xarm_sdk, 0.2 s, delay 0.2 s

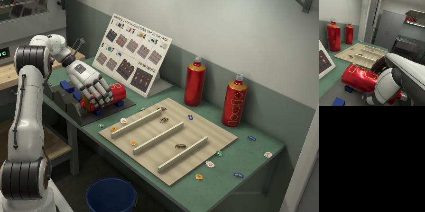R 541 406 69, 39 -12 -91, 9 -98 17, 76, tips 22 16 177, 30 114 178, 6 114 178, -18 113 172, -39 113 155. Base. Camera -144 -826 949, 53 65 -55, 80 -60 7
arm.set_servo_cartesian([541.0, 406.4, 69.1, 169.2, -21.9, 9.5])
arm.set_gripper_position(476)
arm.move_thumb(21.9, 16.1, 176.6)
arm.move_index(29.9, 113.7, 178.1)
arm.move_middle(5.8, 113.7, 177.7)
arm.move_ring(-17.8, 113.1, 172.4)
arm.move_little(-38.8, 113.1, 155.0)
base.move(0.0, 0.0, 0.0)

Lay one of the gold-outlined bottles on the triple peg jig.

arm.set_servo_cartesian([541.8, 406.4, 69.0, 169.1, -21.8, 9.5])
arm.set_gripper_position(490)
arm.move_thumb(21.9, 15.0, 176.6)
arm.move_index(29.9, 114.8, 178.1)
arm.move_middle(5.8, 114.7, 177.8)
arm.move_ring(-17.8, 114.1, 172.4)
arm.move_little(-39.0, 115.1, 154.9)
